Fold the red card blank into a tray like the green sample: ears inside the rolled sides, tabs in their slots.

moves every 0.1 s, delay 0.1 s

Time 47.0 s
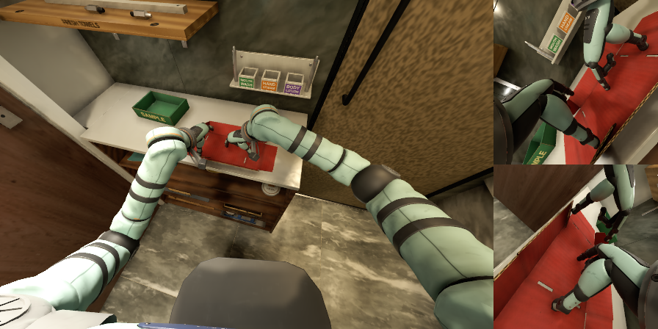C557 R496623341506599512410500544058t513491602i513588604m505537563e576589288 L469613341495595532462528412060t512510603i513411603m505463563e422618261

Lt502501500
Rt503502500
hold
Lt501502499
hold
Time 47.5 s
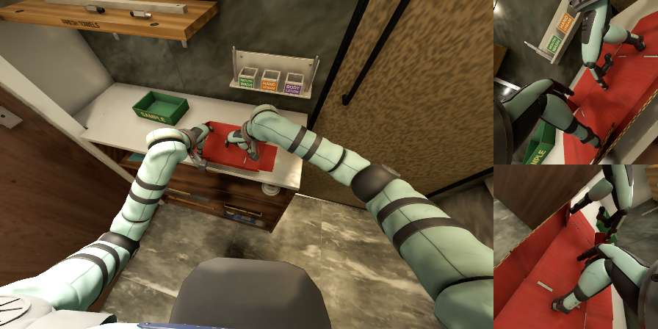C557 R496623340506599512410500544058t513491602i513588604m505537563e575589288 L469613341495595532462528412060t513510604i513411603m505463563e422618261

L501500501
hold
Lt500501500
hold
Lt501501500
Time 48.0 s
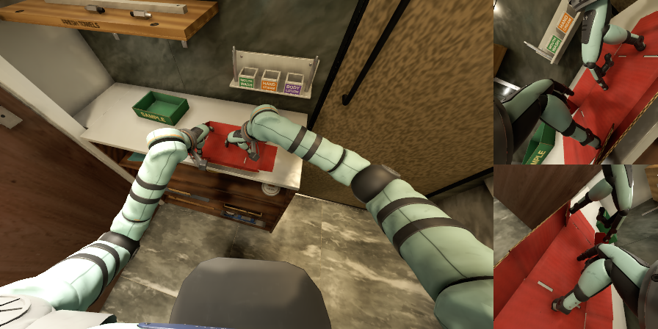C557 R496623340506599512410500544058t513491602i513588604m505537563e575589288 L469613341495595532462528412062t513511603i513411603m505463563e422618261

L501499501499500500500
L502494504494500502500t501500499
R503507500 L502488507489500505500t500499500
R503494500 L503486508486500506500t499499500
R502479499499500497500 L504486507487499504500t500500501
